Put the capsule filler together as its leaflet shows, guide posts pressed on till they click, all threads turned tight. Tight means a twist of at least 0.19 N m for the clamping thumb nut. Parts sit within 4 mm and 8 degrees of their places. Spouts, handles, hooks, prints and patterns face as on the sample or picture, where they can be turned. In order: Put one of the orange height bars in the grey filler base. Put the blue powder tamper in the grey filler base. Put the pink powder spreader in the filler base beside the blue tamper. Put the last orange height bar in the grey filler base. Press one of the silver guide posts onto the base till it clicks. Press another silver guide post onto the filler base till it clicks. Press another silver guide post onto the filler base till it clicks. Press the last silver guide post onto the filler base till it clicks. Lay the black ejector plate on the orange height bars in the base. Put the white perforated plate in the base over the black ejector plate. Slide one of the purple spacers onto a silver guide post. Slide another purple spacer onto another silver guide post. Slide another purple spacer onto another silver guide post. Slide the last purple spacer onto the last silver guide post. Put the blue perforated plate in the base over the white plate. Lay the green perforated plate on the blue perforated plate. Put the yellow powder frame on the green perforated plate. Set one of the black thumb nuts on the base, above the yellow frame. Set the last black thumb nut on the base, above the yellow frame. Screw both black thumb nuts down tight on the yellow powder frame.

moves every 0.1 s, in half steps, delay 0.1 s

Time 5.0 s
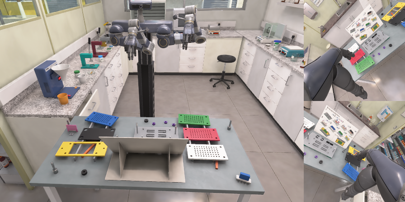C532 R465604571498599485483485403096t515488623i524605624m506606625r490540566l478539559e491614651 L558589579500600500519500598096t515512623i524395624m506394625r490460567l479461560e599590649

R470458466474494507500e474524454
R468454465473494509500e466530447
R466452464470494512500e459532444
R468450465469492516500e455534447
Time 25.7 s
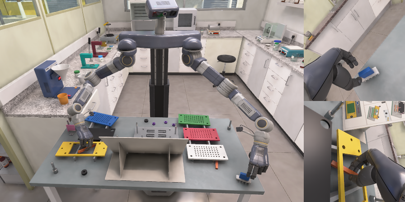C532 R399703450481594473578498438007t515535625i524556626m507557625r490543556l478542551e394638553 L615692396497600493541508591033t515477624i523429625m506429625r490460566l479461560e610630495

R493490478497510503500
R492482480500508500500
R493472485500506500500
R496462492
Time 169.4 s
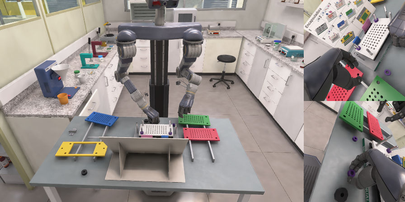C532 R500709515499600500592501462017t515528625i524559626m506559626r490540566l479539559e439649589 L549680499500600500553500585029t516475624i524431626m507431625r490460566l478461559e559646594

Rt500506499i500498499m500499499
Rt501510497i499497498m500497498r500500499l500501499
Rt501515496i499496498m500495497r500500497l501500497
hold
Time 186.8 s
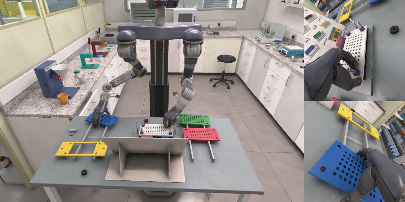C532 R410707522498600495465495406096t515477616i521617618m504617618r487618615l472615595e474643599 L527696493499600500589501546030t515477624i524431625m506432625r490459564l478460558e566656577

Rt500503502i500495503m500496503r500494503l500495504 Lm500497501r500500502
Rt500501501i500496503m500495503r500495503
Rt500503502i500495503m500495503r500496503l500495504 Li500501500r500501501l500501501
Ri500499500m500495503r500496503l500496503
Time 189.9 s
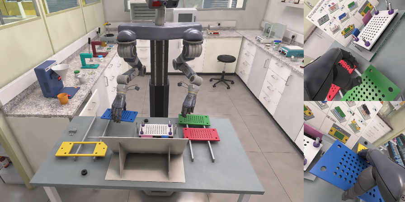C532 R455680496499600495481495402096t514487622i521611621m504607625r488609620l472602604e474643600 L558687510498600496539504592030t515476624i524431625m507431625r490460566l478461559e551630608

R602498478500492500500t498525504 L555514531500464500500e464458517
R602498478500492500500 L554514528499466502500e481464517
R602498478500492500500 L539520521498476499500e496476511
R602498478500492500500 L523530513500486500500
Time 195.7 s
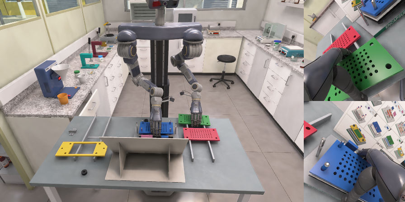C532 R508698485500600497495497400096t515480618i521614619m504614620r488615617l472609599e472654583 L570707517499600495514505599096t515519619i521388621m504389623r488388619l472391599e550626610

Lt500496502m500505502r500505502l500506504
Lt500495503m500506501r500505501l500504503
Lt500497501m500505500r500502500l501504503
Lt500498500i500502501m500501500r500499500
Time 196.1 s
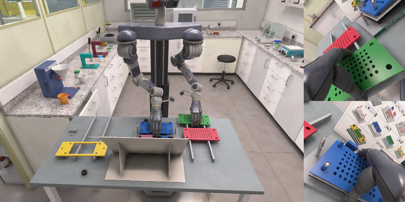C532 R508698485500600497495497400096t515480618i521614619m504614620r488615617l472610599e472654583 L570707517499600495514505599096t515519620i521388621m504394625r488392621l472397603e550626610

Lt500487504i500507503m500503501
Lt500478505i500513504m500506501r500501501
Lt500471505i500517505m500509502r500504501
Lm500509501
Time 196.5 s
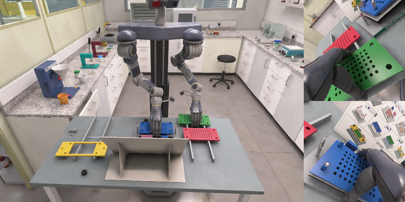C532 R508698485500600497495497400096t515480618i521614619m504614620r488615617l472610598e472654583 L570706517499600495514505599096t515513622i521390622m504395625r488391621l472398604e550626610

Lm500510501r500505501
Li500517505m500511501
Lt499476503i500518505
hold
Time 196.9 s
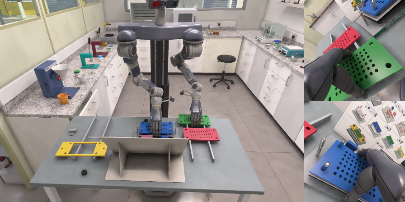C532 R508698485500600497495497400096t515480618i521614619m504614620r488615617l472610598e472654583 L570706517499600496514504599096t516512623i521388621m504394625r488391620l472398604e550626610

R498496499 L498498499498498499500
R498478499 L499482497t496477503i500520506
R494454500 L496460492
R474436495 L493442472
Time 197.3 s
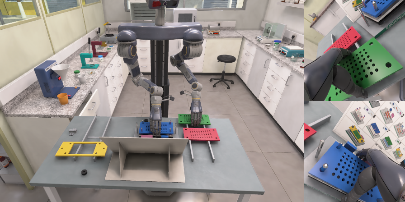C532 R508693485500600496495496400096t515480618i521614619m504614620r488615617l472610598e472655582 L570703516499600495513505599096t517512623i521388621m504393625r487391620l472398604e548625610

R449430488t500499500r500500499l499503498 L490434452e487526478
R423450478 L486440429500498500500t495477503r501506502e499552463
R405476474l500502498 L484448417e499572444
R398492471 L479452413498498499500
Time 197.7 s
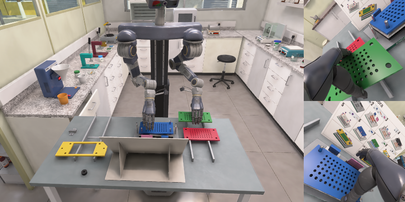C532 R492682481500600497495497400096t515479618i521614619m504614620r487615616l472612597e472655580 L567690502499600496512505599096t515512623i521388621m504393625r488390620l472398604e546636602

R396498470498498499500i500501500m500501500r500501500 L471454417498496499500
R395500472 L454458428
R396500475 L437464440497496501500
R396500475 L418474461
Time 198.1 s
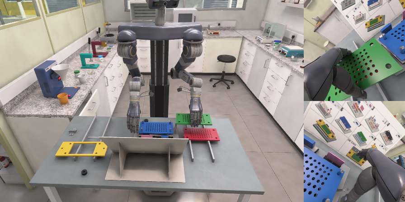C532 R469682474500600496496496400096t515479618i521615619m504615620r487616616l472612596e472657576 L558682486499600495510505599096t514512623i521388621m504393625r488390620l472398604e549648588

R394500474t500499499i500500499m500501499l500501500 L407484481500498500500
R394500474 L401490496500498500500t497478503m501513501r500507502
R396498475 L399494503497498501500
R399500474 L399498508497498501500
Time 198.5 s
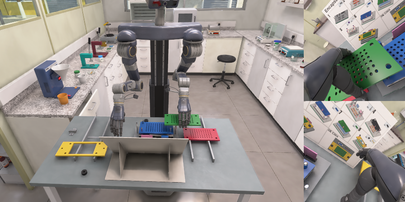C532 R446682468500600496496496400096t515478617i521615619m504616620r487616616l472613596e467661564 L537680483500600495508505600096t514512623i521388621m504393625r488390620l472398604e552650586

R399504474499498502500i500501500r500501499 L401498508e499510480
R398508471l500501499 L401496508500498500500e494516470
R399514467 L401498508499496502500e495518462
R402520466498500499500 L406500506e487516459
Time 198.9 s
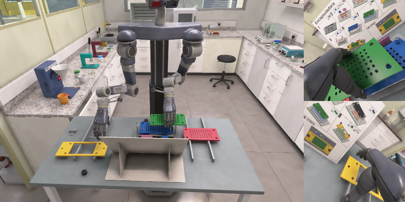C532 R424684461500600496497496400096t515478617i521616619m504616619r487617616l472614595e457662551 L515680484500600494505506600096t514512623i521388621m504393625r488390620l472398604e551654580

R406526466t500499500m500501500 L417506506
R412530466i500501499 L444518507500500500500t498479503r500508502
R421532467e447488465 L473528505
R439526475 L492518504
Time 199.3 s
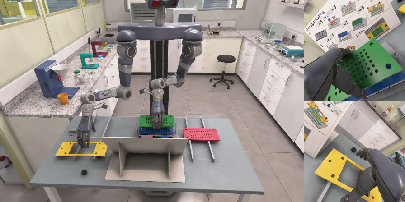C532 R404691452501600496497496400096t515478617i521616618m504617619r487617615l472614595e445660541 L502684484500600494505506600096t515512623i521388621m505393625r488391620l472398604e548655575

R459520483
R482510491 L503498503499500502500
hold
hold
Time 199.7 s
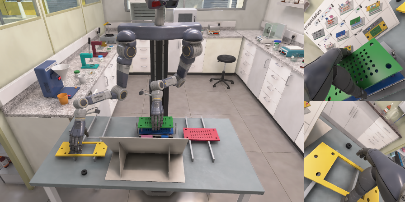C532 R398694450501600495497495400096t515478617i521617618m504617619r487617615l472614595e441659538 L502685484500600494505506600096t515512623i521388621m504393625r488391620l472398604e549655576

hold
R502498501
hold
L503496503
L504496506t497480503i499520506r501508502
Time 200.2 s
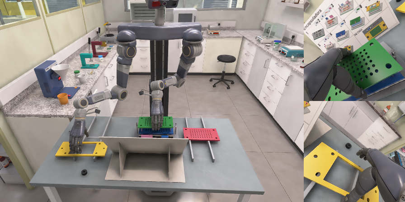C532 R398694450501600495497495400096t515478617i521617618m504617619r487617615l472614595e441659538 L502685484500600494505506600096t515512623i521388621m504393625r488391620l472398604e549655576

hold
hold
hold
L503504503502500501500
L504510506
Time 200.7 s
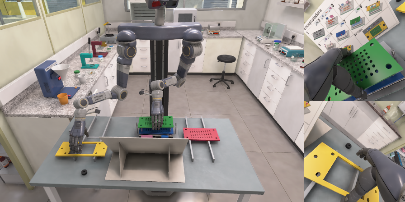C532 R398694450501600495497495400096t515478617i521617618m504617619r487617615l472614595e441659538 L502685485499600494505506600096t515513622i521388621m504394625r488391620l472398604e549655576

L506514507501502503500
L504514506501502503500
L503510503
L504510501
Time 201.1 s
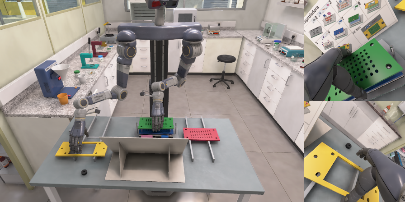C532 R398694450501600495497495400096t515478617i521617618m504617619r487617615l472614595e441659538 L502689486498600496506504600096t515513622i521388621m504394625r488391620l472398604e551655577

L504512501
L501514503
L503518503t497481503l500501501
L503518503
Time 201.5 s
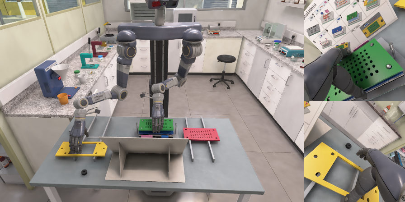C532 R398694450501600495497495400096t515478617i521617618m504617619r487617615l472614595e441659538 L502692486498600496506504600096t515513622i521388621m504394625r488391620l473398603e551655577

hold
L502504505
hold
hold
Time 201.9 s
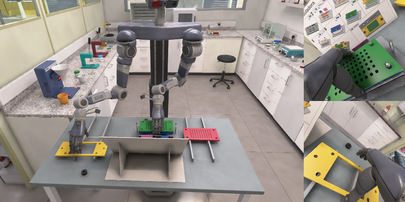C532 R398694450501600495497495400096t515478617i521617618m504617619r487617615l472614595e441659538 L503694485498600494506506600096t515513622i521388621m505394625r488391620l473399604e552655578

L502498501500500500500
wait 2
L503498503
L501498503500500500500
L502498501
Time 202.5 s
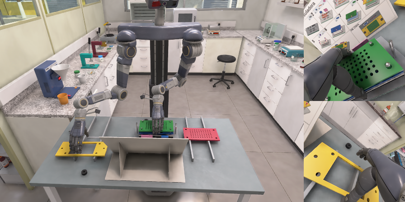C532 R398694450501600495497495400096t515478617i521617618m504617619r487617615l472614595e441659538 L503694485498600494506506600096t515513622i521388621m505394625r488391620l473399604e552655578

hold
hold
R503500503 Lt498482503i500519505m500512502r500508502
R508516503499498502500 L501502503502500501500t499491502i500509503m500506501r500504501
R512532502 L502504505504500501500t500501500i500499500m500499500r500499500
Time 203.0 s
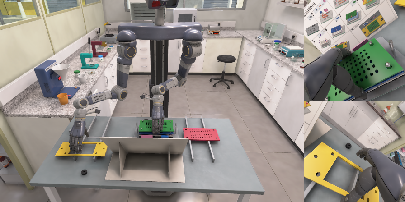C532 R398695450500600495497495400096t515478617i521617618m504617619r487617615l472614595e442659538 L503694485498600494506506600096t515513622i521389622m504394625r488391620l473399604e552655578

R512542502 L502504505t500502500i500498499m500498500r500498499l500499499
R508542503 Lt500502499i500498498m500498499r500497498l500497499
R504536501 L500502504503500499500t500502499i500498498m500498498r500496497l500496498
R502526501 Lt500506497i500497496m500493495r500492494l500493496
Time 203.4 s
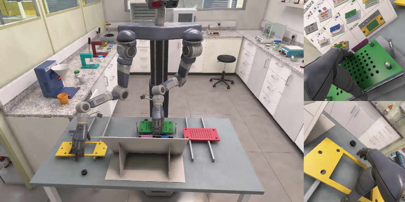C532 R400704450500600495498495400096t515478617i521617618m504617619r487617615l472614595e444660540 L503694486498600495506505600096t515517621i521387621m504390624r488389619l473398604e552655577

R501512503 Lt500507495i500490492m500492494r500494496l499491494
Lt500504497i500490492m500494496r500498499
L504498501t500500499i500498498m500501500r500502502
Rt500504502i500496503m500495503r500496503l500496503 Li500506504m500503502l500498498
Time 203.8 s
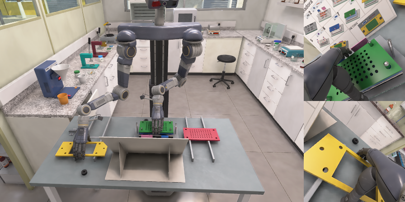C532 R400707450500600495498495400096t515478617i521617618m504617619r487617615l472614595e444660540 L502695486498600496506504600096t515523617i521378614m504382618r488383615l472390598e552655577

Rt500505503i500495503m500494503r500495503 Lt501499501i500508506
Ri500494503m500494503r500495503l500496503 Lt500499500
Ri500494504m500494503r500495503l500495504 Ll499497498
Ri500500501r500495503l500495504
